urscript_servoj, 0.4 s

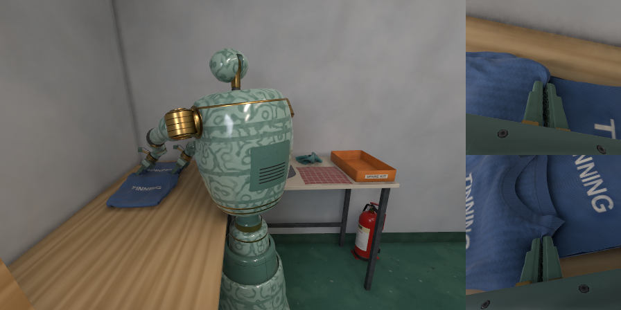R joints 64 -3 -81 59 63 -47 -158, 559 160 857, 38 56 -74, 83 -56 1, 3. L joints 81 10 -117 31 -146 75 79, 685 341 856, 37 63 -68, 83 -55 -7, 4. Torso joints 345. Base. Camera -710 495 1357, 81 -49 -31, -53 -85 -4
servoj([1.1228, -0.0590, -1.4069, 1.0344, 1.0912, -0.8287, -2.7633]) # right
rq_move(249) # right
servoj([1.4099, 0.1764, -2.0419, 0.5366, -2.5467, 1.3142, 1.3809]) # left
rq_move(245) # left
set_torso([0.345])
set_base([0.000, 0.000, 0.0000])

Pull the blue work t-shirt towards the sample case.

servoj([1.1332, -0.0570, -1.4021, 1.0516, 1.1072, -0.8553, -2.7469]) # right
rq_move(242) # right
servoj([1.4347, 0.2125, -2.0510, 0.6129, -2.5503, 1.3422, 1.3949]) # left
rq_move(242) # left
set_base([0.000, 0.000, 0.0002])
